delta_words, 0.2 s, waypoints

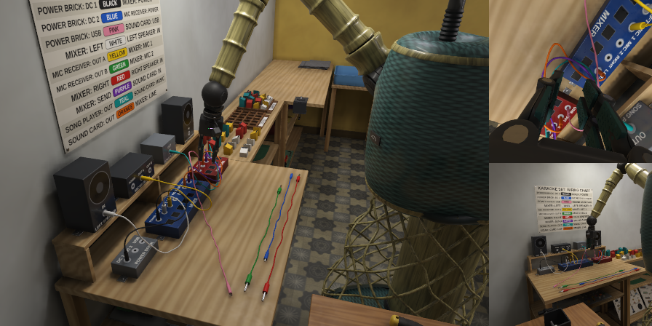R -124 585 1183, -13 99 3, -99 -13 -4, 33. Base. Camera 762, 1 46 89, 100 -2 0

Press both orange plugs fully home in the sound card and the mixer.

R down 4 away 10 tipaway 3 tipleft 3 B500500500
